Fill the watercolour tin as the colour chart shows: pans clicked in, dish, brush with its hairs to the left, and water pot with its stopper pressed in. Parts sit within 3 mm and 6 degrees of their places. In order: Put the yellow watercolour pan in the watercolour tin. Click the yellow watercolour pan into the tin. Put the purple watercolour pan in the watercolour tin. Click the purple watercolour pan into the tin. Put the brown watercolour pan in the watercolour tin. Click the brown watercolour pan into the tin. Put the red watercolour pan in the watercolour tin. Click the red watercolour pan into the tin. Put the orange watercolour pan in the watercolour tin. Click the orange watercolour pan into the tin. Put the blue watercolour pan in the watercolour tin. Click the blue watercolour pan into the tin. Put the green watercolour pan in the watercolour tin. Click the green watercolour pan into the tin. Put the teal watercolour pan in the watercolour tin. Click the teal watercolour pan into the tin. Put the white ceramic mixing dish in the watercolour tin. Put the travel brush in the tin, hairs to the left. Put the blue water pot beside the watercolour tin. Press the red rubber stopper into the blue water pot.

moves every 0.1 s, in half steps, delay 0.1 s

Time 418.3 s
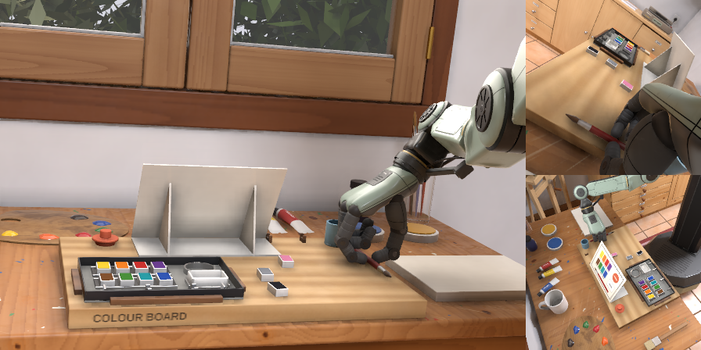C512 R552595548501600493403500476000t522542629i525568630m508553589r486549579e582523480

Rt500501500i500501500
Rt500501499i500498499m500500499
Rt501502498i501496498m500499496r500500496
hold
R501506497m500500496
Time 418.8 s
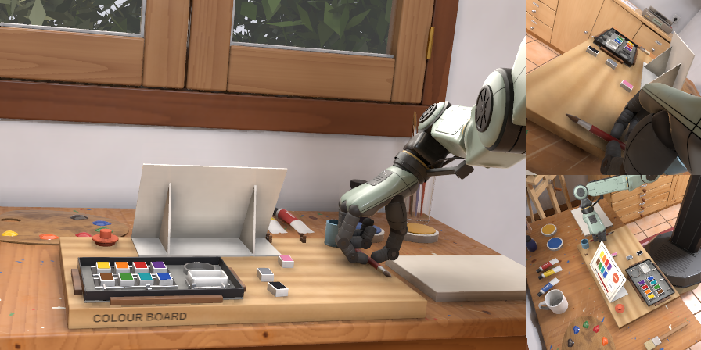C512 R552595548501600493403500476000t523543628i525567630m508552587r486549577e582523480

Rm500500496r500500497
R501502497m500500496r500500497
R497486495500502500500m500500496r500500497
R492468491500506500500t500503499m500500496r500501497
R476466482502514499500
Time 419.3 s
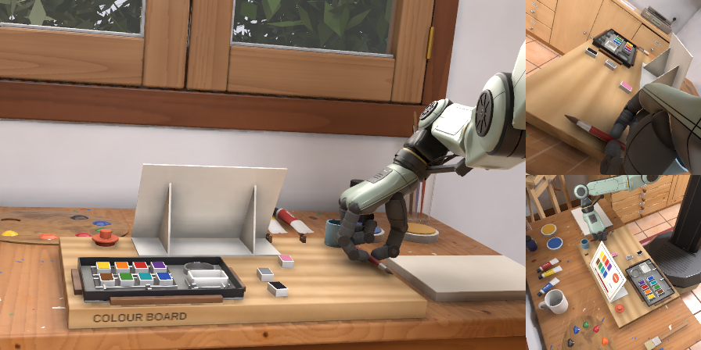C512 R551592548501600493403500477000t523543628i525566630m508552581r486549573e582524479

R461474467501522497500m500501498r500501498
R455478461499524498500
R447486456500530500500i500497499m500501499r500501498
R439496450500536500500
R434500445499540498500
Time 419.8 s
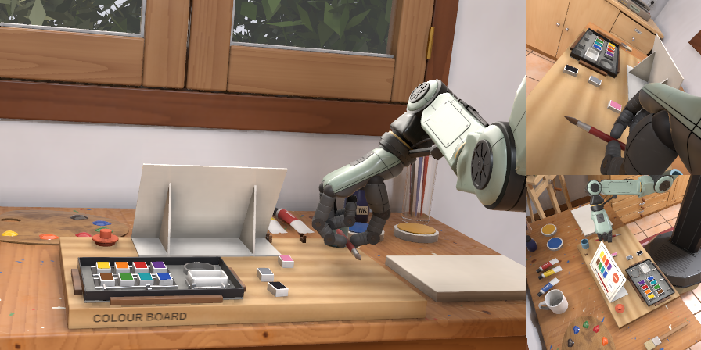C512 R540586539501600494400501501000t522543628i525566630m508553578r486550569e579537464

R425500441499546498500
R419502436502552499500
R421502435502554499500
R423502438499554498500
R428502442499552498500
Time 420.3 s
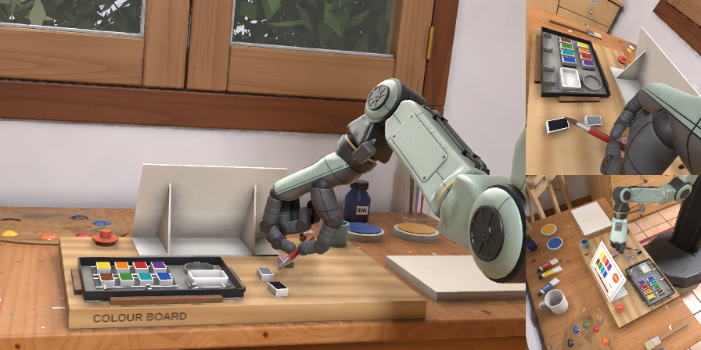C512 R519586522501600493412504547000t523543628i525566630m508554578r486551569e574550439

R429502444500550500500
R429502444500548500500
R430502441499548498500
R427502440499548498500
R424502440499546498500
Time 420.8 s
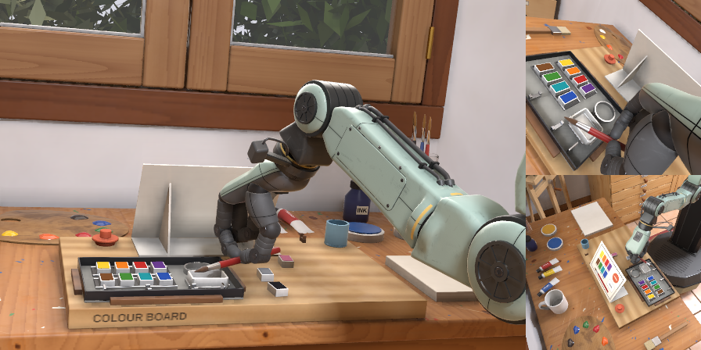C512 R499586507499600492444506582000t523543628i525566630m508554578r486551569e570554424

R424502440498542501500
R433504446498534501500
R445506456497526499500
R459510468498516501500
R473512481500508500500
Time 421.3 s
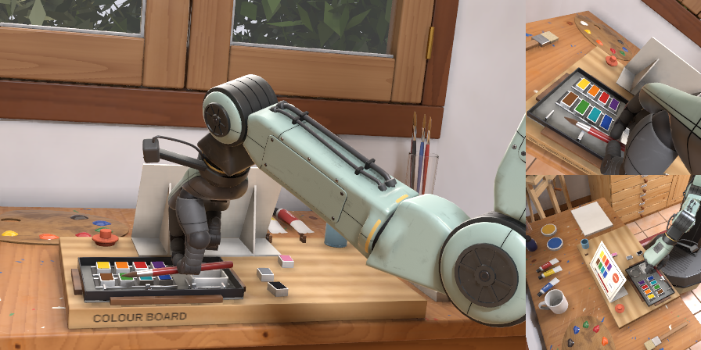C512 R480587492497600492475507597000t523543628i525566630m508554578r486551569e561553420

R488510491
hold
R502502499498500501500
hold
R500502500499500503500
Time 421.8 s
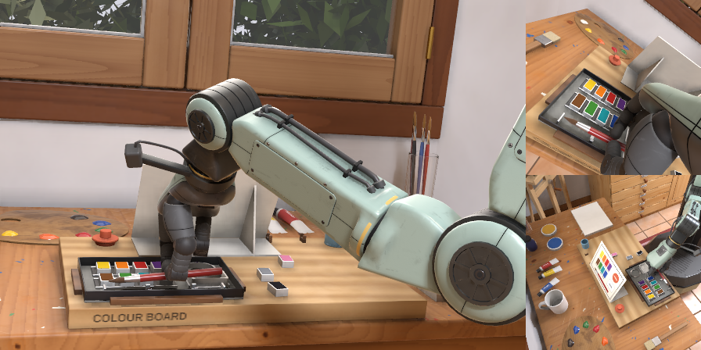C512 R478588491497600492476507597000t523543628i525566630m508554578r486551569e560553420

R500508500498502508500
R500512500498502513500
R501514502499500510500
R501514502t500502500
R499512498t500501500i500499500
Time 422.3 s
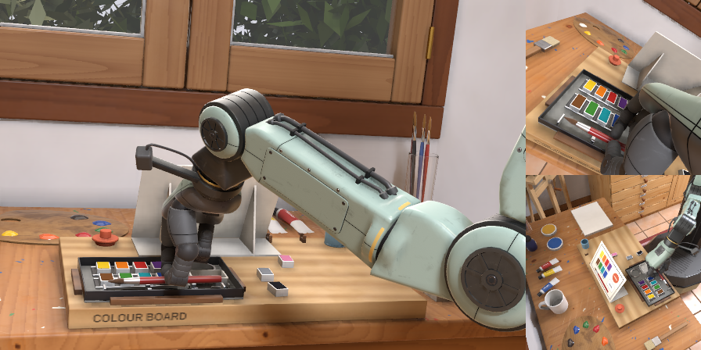C512 R478590491489599490477507597000t523543628i525566630m508554578r486551569e563554419

R499510498t500499500i500501500
hold
Rt500498500i500502500
hold
R499502498t500495500i499504500
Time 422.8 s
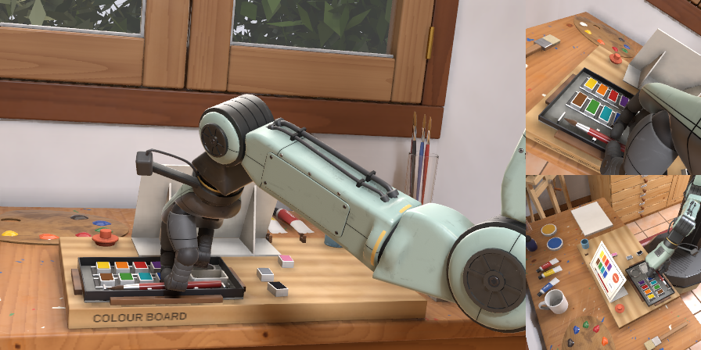C512 R478591491489599490476507597000t523542628i525567630m508554578r486551569e564554419

Rt500493501i499509500m500499504r500499504
Ri499509500m500500507r500499506
R500498500i499508500m500500507r500499507
R501480502m500500507r500499506
R502458503503502501500t500501500i500500501r500499505
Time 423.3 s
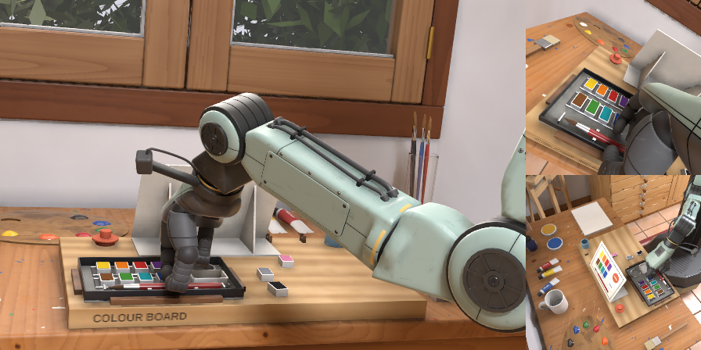C512 R478590491489599490476507597011t522535629i523578630m508553585r486549575e563554419

R509444511505502501500t500502500i500497500m500499503
R517444518508500502500t500503500m500500502
R524464526507500500500i500498500
R524488530504500500500
R514498520503500501500i500499500
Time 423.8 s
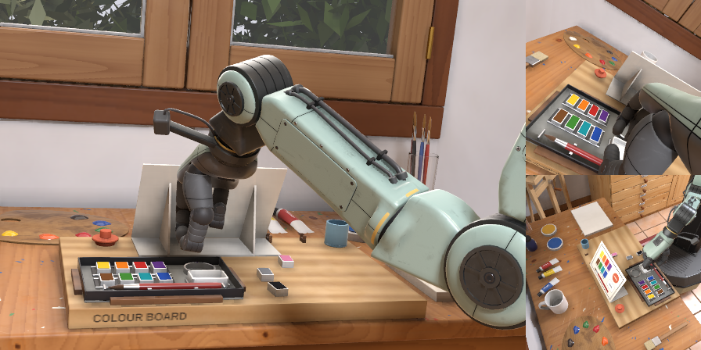C512 R482577496488599496477501597007t523538629i524575631m508553589r486549579e563554420

hold
R499502498502500499500
hold
hold
hold
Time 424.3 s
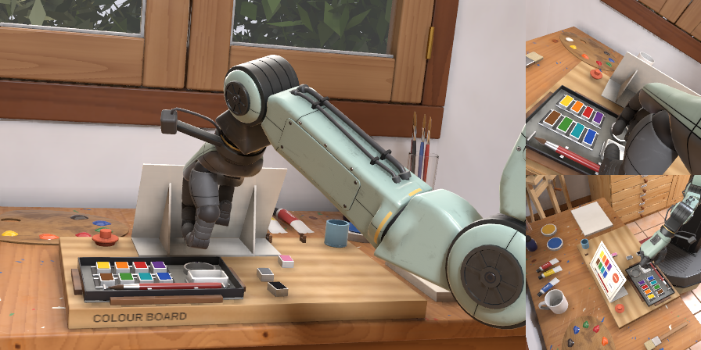C512 R483577498488599497477500597006t523538629i524575631m508553589r486549579e564554420

Rt500495506i498506508
Rt500481517i497522518
Rt501467520i496540518
Rt500457512i498540508
Rt498469503i500524500
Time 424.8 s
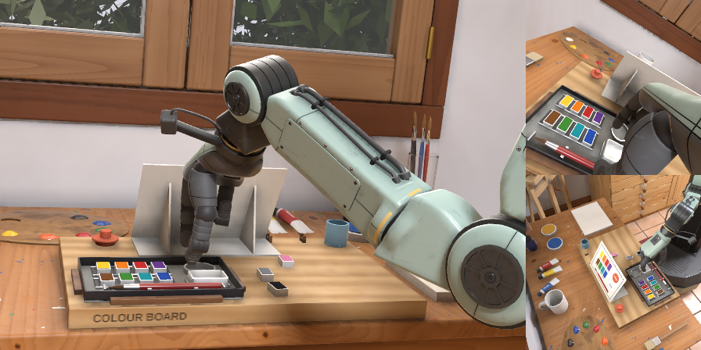C512 R483577498488599497477500597048t523513648i519608651m508553590r486549579e564554420

Rt497482498i501511498
Ri500504499
hold
R505500504t499506501i500498501
R518496520499502503500t500510501i500495501
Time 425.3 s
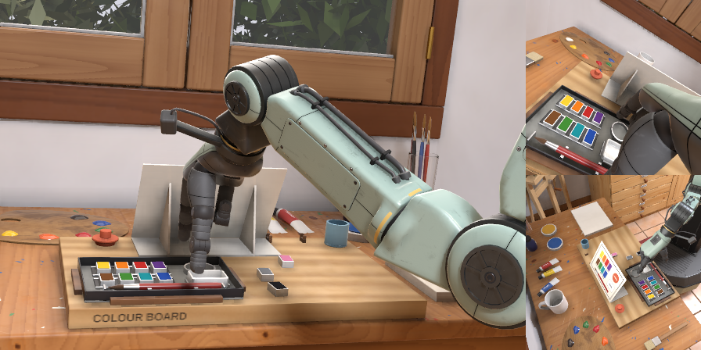C512 R484577498488599497477500597081t520488648i520624649m508553590r486549579e564554420

R536494539499506505500t500512501i500492501
R556496558499512510500t500511500i500491501
R569498573499516514500t500511500i500491500
R576500581498520517500t500511500i500490500
R580502583498522517500t500511500i500490500
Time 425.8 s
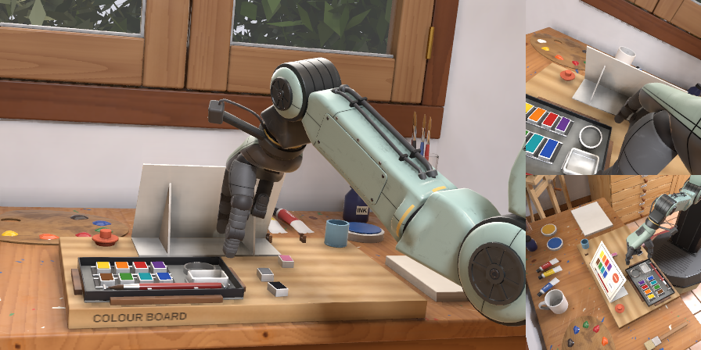C512 R497576513479598497487500599057t520506649i520611650m508553590r486549579e568554423

R580504583501522518500t500511500i500490500
R579504582501524518500t500509500i500489500
R578502580502526520500t500502500i500489500
R578502580504526519500t500502500i500495500
R578502580504524519500t500498500i499500500
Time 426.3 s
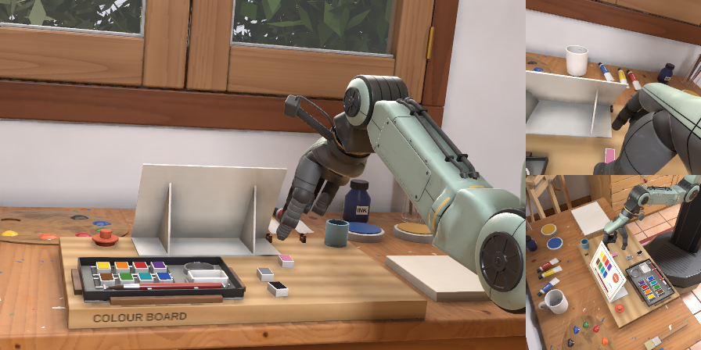C512 R519576537461592503509501600037t520518649i520594650m508553590r486549579e573553428

R578502580505524518500t500504500i500497500m500500499r500500499
R577502578507524517500t499500500i500498500m499500500r500500501
R570502575506520515500t499501500
R563502565504516511500t500505499i501495499m500500498r500500499
R553502557505514509500t500501500i500499500m500500501r500500499
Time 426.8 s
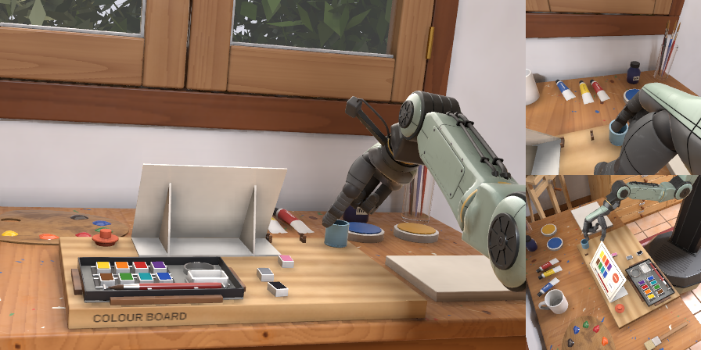C512 R539576559448584515529501596034t519519649i520592650m508553589r486549580e578551437

R541502543503510505500i499501500m500500501r500499500
R529500530504506502500r500500501
R512500514503504501500i500501500
hold
R499500498
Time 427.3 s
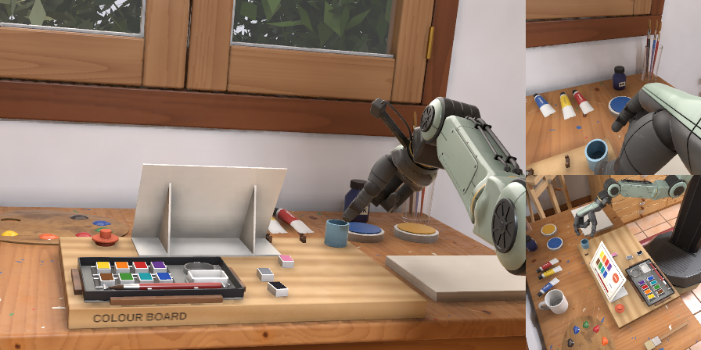C512 R548576569445581520535501594033t519520649i520592650m508553590r486548580e580549443

hold
R497504499
R485518502
R478530506
R478532506
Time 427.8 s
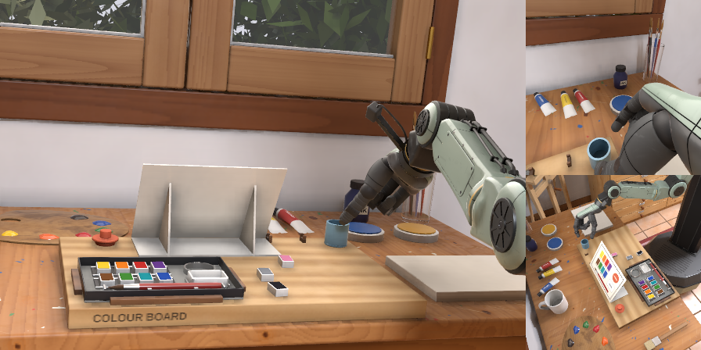C512 R546579569445581520535500594033t519520649i520592650m508553590r486548580e580549443

R480528505t500503500i500498500
R486520503t500506500i500495500
R491512500t500509500i500491500
Rt500511500i500489500
R497504499t500502500i500498500
